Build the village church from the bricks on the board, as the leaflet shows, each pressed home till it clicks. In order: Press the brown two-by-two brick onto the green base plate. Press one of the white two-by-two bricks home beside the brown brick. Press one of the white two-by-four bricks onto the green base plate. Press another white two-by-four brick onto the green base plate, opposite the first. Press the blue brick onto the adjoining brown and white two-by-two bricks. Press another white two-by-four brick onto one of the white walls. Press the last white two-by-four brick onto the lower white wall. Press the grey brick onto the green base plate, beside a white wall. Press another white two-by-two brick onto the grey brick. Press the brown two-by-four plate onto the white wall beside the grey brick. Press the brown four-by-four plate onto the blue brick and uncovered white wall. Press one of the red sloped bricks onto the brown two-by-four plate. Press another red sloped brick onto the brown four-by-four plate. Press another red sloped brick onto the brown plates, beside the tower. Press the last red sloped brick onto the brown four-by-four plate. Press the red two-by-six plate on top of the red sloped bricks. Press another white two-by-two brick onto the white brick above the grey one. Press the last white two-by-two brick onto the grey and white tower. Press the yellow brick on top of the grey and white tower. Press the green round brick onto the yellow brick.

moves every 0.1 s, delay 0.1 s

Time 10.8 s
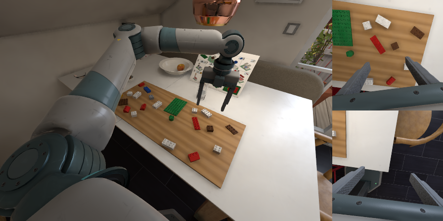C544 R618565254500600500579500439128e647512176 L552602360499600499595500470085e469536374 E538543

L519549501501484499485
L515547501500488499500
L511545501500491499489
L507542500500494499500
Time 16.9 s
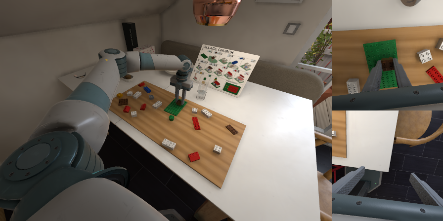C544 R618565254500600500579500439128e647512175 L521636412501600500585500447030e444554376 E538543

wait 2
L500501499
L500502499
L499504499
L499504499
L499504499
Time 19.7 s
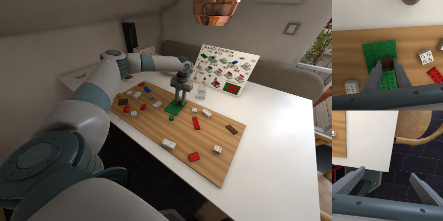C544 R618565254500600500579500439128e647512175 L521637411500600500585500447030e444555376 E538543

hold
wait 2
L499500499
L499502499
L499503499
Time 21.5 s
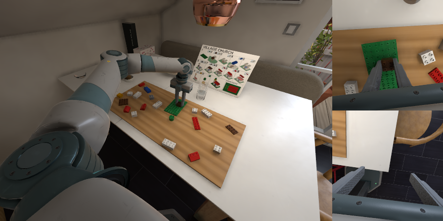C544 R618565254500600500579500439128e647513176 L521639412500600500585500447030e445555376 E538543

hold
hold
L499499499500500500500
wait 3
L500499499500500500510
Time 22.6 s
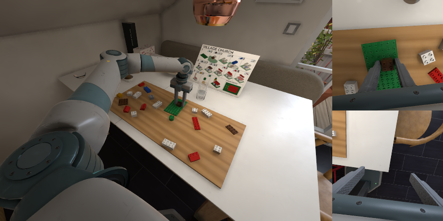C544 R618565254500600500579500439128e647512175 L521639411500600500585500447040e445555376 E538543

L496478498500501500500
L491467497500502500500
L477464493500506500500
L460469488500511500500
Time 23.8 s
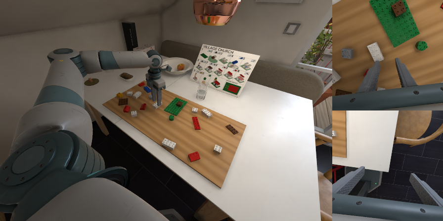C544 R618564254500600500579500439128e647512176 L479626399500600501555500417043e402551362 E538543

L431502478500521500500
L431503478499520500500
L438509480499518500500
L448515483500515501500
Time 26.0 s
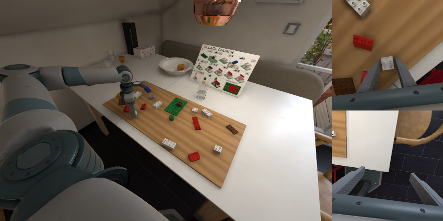C544 R618564254500600500579500439128e647512176 L448640389500600500527500404043e378556343 E538543

L500499499500500500460
L499499499500500500460
hold
L500498499
L500494499
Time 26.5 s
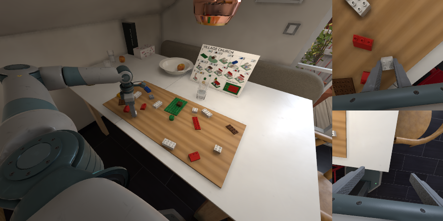C544 R618564254500600500579500439128e647512176 L448640389500600500527500404030e378556343 E538543

L500487499
L502475500
L506465501500502500500
L519461507500507500500
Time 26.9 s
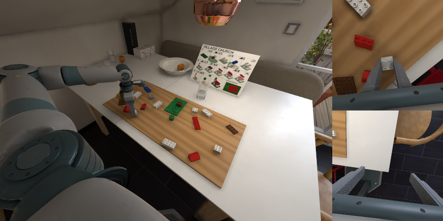C544 R618564254500600500579500439128e647512176 L448637389500600500527500404030e378556343 E538543

L534465512500513501500e527491525
L549475519500518501500e542489537
L559485523500521501500e551488541
L563492525500523500500e556489542
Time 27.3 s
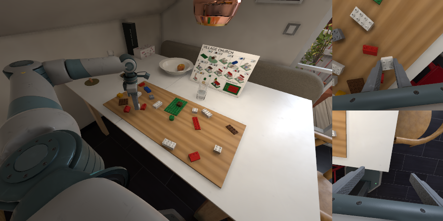C544 R618565254500600500579500439128e648513176 L459627393500600500514500401030e388553352 E538543

L565495526500524500500
L565495525501524499500
L566497525501524499500
L566498525501524499500
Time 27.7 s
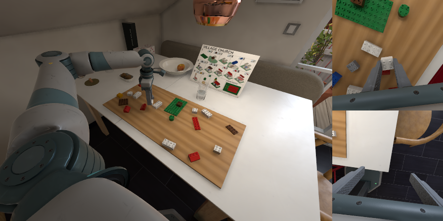C544 R618565254500600500579500439128e647512176 L478625402499600499488499401030e406551364 E538543

L566498526501524500500e567495527
L566499526501524500500
L563501525501523500500
L555508521501520499500
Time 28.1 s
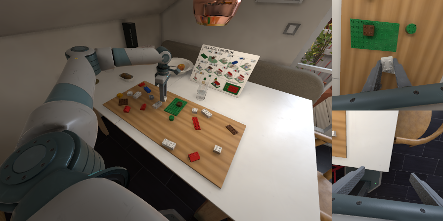C544 R618565254500600500579500439128e647512176 L499625410499600499463499407030e427549372 E538543

L543516516501515499500
L527519510501510499500
L514517505
hold
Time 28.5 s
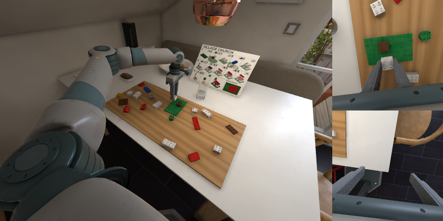C544 R618565254500600500579500439128e647512175 L512629416500600500448500415030e438552375 E538543

hold
hold
hold
L500503498
L500507498
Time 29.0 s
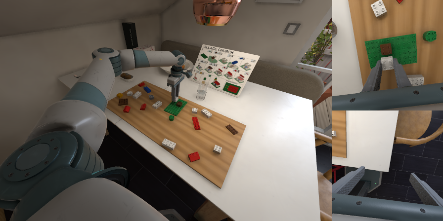C544 R618565254500600500579500439128e647512175 L513631416500600500447500415030e439553375 E538543

L501512497
L501515498
L501513498
L501510499e505502501
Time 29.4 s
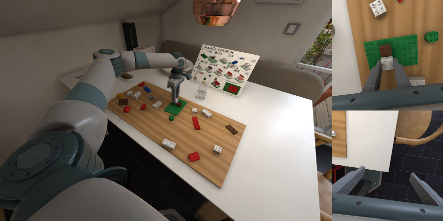C544 R618565254500600500579500439128e647512175 L513635416500600500447500415030e439555375 E538543

L501506499
L500504499
hold
L499502499
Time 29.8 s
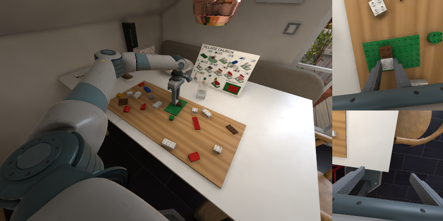C544 R618565254500600500579500439128e647512175 L514637416500600500447500415030e440555375 E538543

L499503499
L500505499
L500507499
L500510499
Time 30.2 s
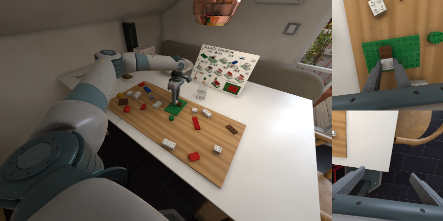C544 R618564254500600500579500439128e647512176 L514638416500600500447500415030e440555375 E538543

L500511499
L500509499
L500504499
L499501499
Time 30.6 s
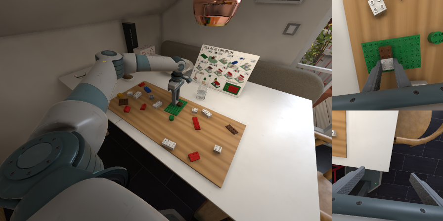C544 R618565254500600500579500439128e647512176 L514639416500600500447500415030e441556376 E538543

hold
hold
hold
L499499499
hold
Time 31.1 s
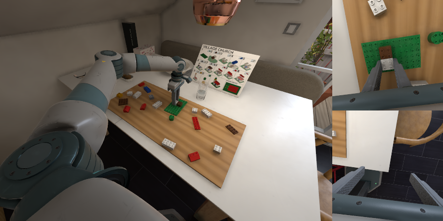C544 R618564254500600500579500439128e647512176 L514639416500600500447500415030e440555375 E538543

hold
hold
L500499499500500500510
hold
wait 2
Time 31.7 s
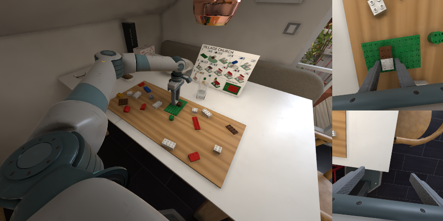C544 R618564254500600500579500439128e647512175 L514639416500600500447500415040e440555375 E538543

hold
L499495499
L499491499
L497479500
L492468502
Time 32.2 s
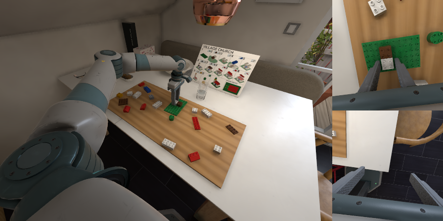C544 R618564254500600500579500439128e647512175 L514637415500600500447500415040e440555375 E538543

L478465507500499500500
L463469513
L447480518e466493493
L439489521500499500508e462496491
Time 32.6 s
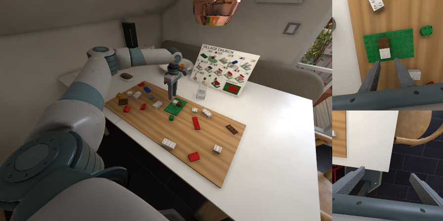C544 R618565254500600500579500439128e647512175 L504627419500600500448500415040e432551374 E538543

L434496522500498500500e463498491
L433499523500498500515
L433499523500498500500
L433500523500498500505
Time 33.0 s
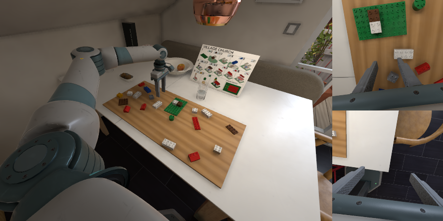C544 R618565254500600500579500439128e647512175 L484627426500600500449500414055e420551370 E538543

L433500523
L433501523500498501503
L433502523500498501500
Re500500501 L434503523e482501492
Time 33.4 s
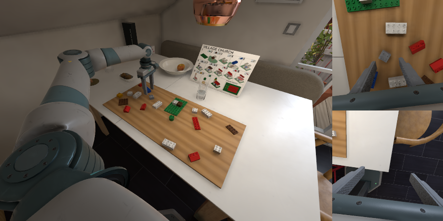C544 R618565254500600500579500439128e647512175 L463627433500600500451500413063e411553366 E538543

L441508520
L450514517501499500500
L466517511501499500500
L481516506
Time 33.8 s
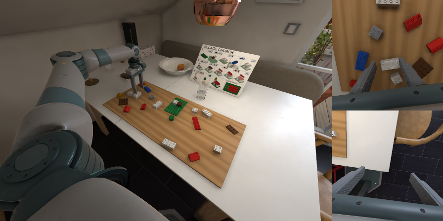C544 R618564254500600500579500439128e647512175 L446631439500600500452500412063e406554364 E538543

L492510502
hold
hold
hold
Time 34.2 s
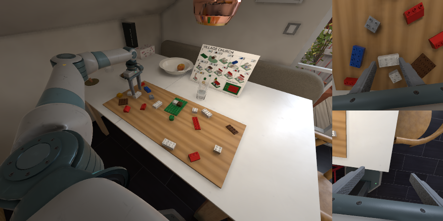C544 R618564254500600500579500439128e647512175 L444634440500600500452500412063e406555364 E538543

L499502498
L498505497500499500500
L498508496
L498508497
L499506498
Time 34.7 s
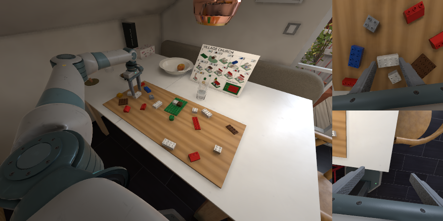C544 R618564254500600500579500439128e647512175 L444636439500600500453500412063e405555364 E538543

hold
hold
hold
L500499498500500500460
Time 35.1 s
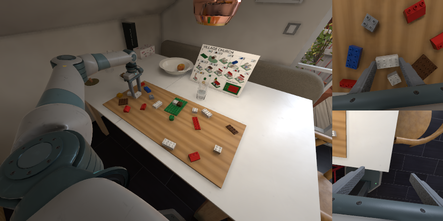C544 R618564254500600500579500439128e647512175 L444637439500600500453500412063e406556364 E538543

L500499498500500500460
L500499499500500500460
L500498499
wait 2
L500499499500500500490
L500499499500500500490
L500498499500500500490
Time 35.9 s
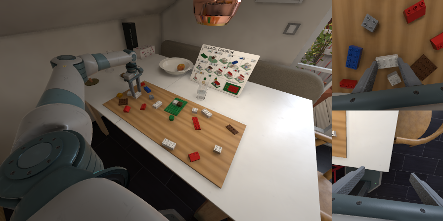C544 R618564254500600500579500439128e647512175 L444637439500600500453500412056e406556364 E538543

L500493499
L501486499
L503473498500499500500
L507463495500496500500
L516461490500490500500
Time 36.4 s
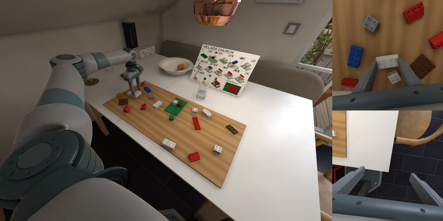C544 R618564254500600500579500439128e647512175 L444633439500600500453500411057e405554364 E538543

L526466485500483500500e503487501
L534476482500479501500
L538486480500476501500
L540492479500475500500
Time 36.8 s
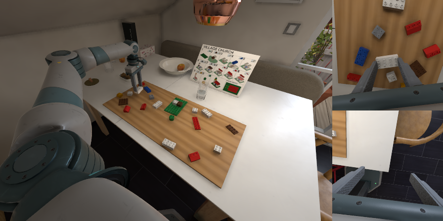C544 R618564254500600500579500439128e647512176 L450623436500600500467500406057e405551364 E538543

L540496478500475500500
L540496478500475499500
L540497478499475500500
L540497479499475500500e515496506
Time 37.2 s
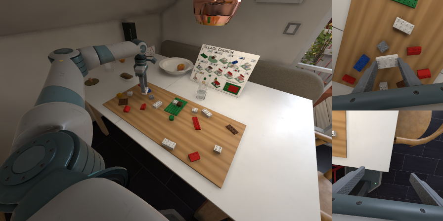C544 R618564254500600500579500439128e647512175 L464622429500600501496501400057e408550365 E538543

L540498479500475500500e518496508
L540498479500474500500e519496508
L540498478500474500500e520496508
L540497479500474499500
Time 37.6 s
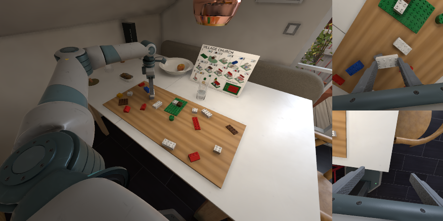C544 R618565254500600500579500439128e647512175 L477621423499600500524500403057e414549368 E538543

L540498479500475499500
L540499478500475500500
L540499478500475500500
L541499478500475500500
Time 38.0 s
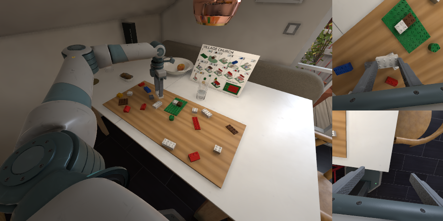C544 R618564254500600500579500439128e647512175 L490621417500600500549500413057e420548370 E538543

L540499479500475499500
L540499479500475499500e528498508
L539502479500475499500e530497508
L536509481500477500500
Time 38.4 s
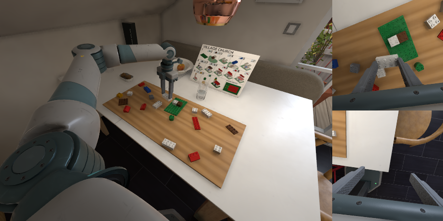C544 R618565254500600500579500439128e647512175 L502621410500600500571500429057e428548372 E538543

L532516483500480500500
L522519488499486500500
L512517493
hold
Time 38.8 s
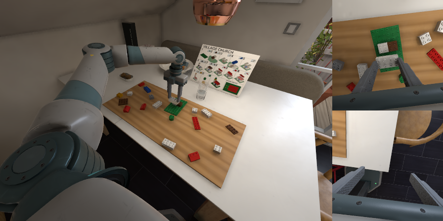C544 R618564254500600500579500439128e647512175 L512626406499600500584500446057e434549374 E538543

L500505498
hold
hold
L500499500501500500500
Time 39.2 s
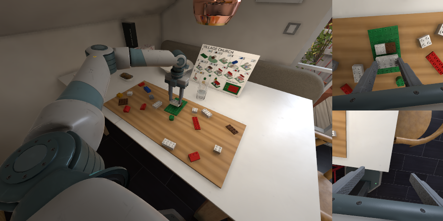C544 R618564254500600500579500439128e647512175 L513628405500600499585500447057e434550374 E538543

hold
hold
L499502500
L499506501
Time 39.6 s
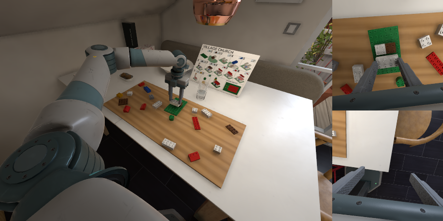C544 R618564254500600500579500439128e647512175 L513628406500600500585500447057e434550374 E538543

L499512501
L500515501
L500514500
L500510500
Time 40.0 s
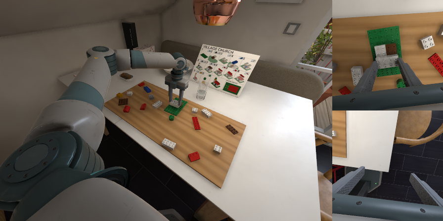C544 R618564254500600500579500439128e647512175 L513632406500600500585500447057e435552374 E538543

L500506500
L500503500
L500502500
L500502500
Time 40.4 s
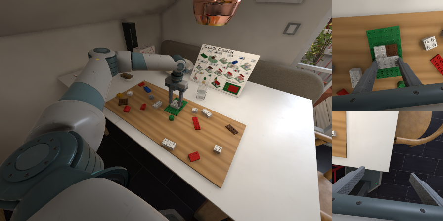C544 R618564254500600500579500439128e647512175 L513634406500600500585500447057e435553375 E538543

L499503499
L499505499
L499512499
L499518499
